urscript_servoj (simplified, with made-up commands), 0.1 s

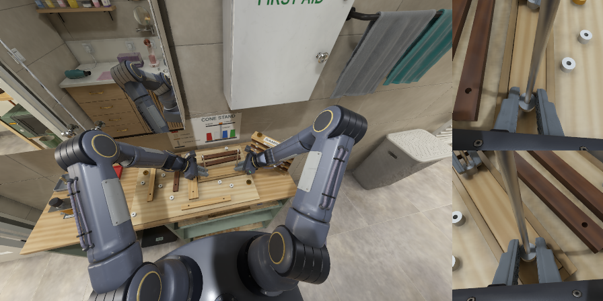R joints 20 44 0 109 65 28 38, 497 -170 47, 35 61 -71, 87 -50 0, 18. L joints -1 57 1 94 43 37 54, 497 3 47, 0 -71 -71, -100 0 0, 18. Torso joints 512. Base. Camera 50 -16 742, 63 -13 -76, -20 -98 0
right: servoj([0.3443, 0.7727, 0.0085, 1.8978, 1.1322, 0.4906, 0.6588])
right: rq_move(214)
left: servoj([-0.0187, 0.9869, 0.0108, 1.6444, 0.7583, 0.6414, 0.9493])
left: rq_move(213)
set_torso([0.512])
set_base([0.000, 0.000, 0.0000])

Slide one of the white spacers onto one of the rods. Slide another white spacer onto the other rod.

right: servoj([0.3430, 0.7725, 0.0078, 1.8977, 1.1317, 0.4898, 0.6606])
right: rq_move(182)
left: servoj([-0.0209, 0.9877, 0.0101, 1.6441, 0.7582, 0.6398, 0.9513])
left: rq_move(180)
set_base([0.000, 0.000, -0.0001])
